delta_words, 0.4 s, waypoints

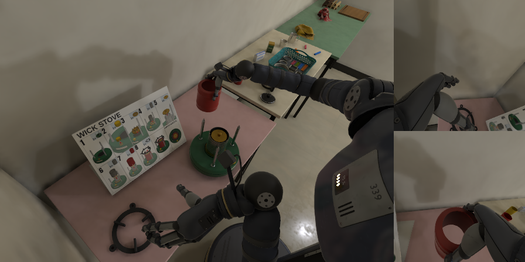R 125 629 774, -34 94 -8, -24 -1 97, 96, tips 15 -12 122, 21 113 119, 4 108 125, -13 105 122, -28 102 104. L -25 486 166, -64 64 42, 54 0 84, 96, tips 15 12 123, 21 -106 124, 4 -106 125, -13 -107 122, -28 -104 102. Camera 1621, 7 77 63, 100 -10 0

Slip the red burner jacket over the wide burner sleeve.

R right 28 up 55 near 77 ccw 7 close 3t499517503i499481506m500481502r500500500l500500500 L right 0
